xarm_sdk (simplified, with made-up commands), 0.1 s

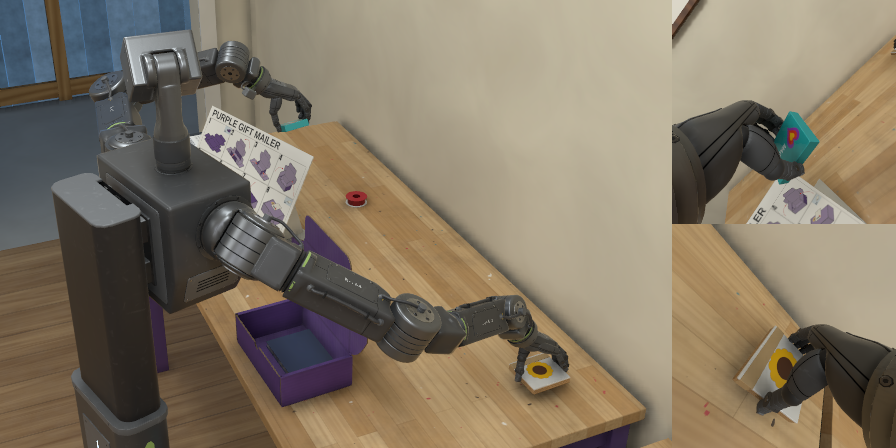R 633 -410 818, -2 -9 -100, 98 -22 0, 81, tips 14 -7 104, 18 92 102, 3 92 104, -10 92 101, -23 84 88. L 487 237 1192, 16 -6 -99, -93 34 -17, 49, tips 12 -9 105, 17 -71 105, 4 -70 106, -10 -66 102, -23 -67 91. Base. Camera -714 -1438 2118, 54 68 -50, 78 -62 0
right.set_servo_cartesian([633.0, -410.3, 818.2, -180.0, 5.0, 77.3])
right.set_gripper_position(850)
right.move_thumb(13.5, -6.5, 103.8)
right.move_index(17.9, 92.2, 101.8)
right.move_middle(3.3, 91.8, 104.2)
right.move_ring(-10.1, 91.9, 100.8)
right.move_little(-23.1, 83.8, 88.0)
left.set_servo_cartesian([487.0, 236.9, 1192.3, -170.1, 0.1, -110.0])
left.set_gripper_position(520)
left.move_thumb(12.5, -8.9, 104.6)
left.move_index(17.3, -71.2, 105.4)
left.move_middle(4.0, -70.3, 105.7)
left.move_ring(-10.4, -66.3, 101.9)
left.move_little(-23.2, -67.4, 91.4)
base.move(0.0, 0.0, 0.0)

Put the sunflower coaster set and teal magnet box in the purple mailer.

right.set_servo_cartesian([633.2, -410.0, 824.9, -179.9, 5.0, 77.3])
right.set_gripper_position(748)
right.move_thumb(10.7, 14.4, 104.8)
right.move_index(17.7, 76.4, 105.8)
right.move_middle(3.4, 80.5, 105.6)
right.move_ring(-9.5, 87.3, 102.1)
right.move_little(-23.7, 85.3, 86.6)
left.set_servo_cartesian([486.9, 237.0, 1192.3, -170.2, 0.1, -110.0])
left.set_gripper_position(361)
left.move_thumb(13.2, -38.3, 97.5)
left.move_index(17.2, -60.6, 104.6)
left.move_middle(4.4, -54.7, 101.0)
left.move_ring(-10.0, -63.0, 101.8)
left.move_little(-23.2, -67.2, 91.4)
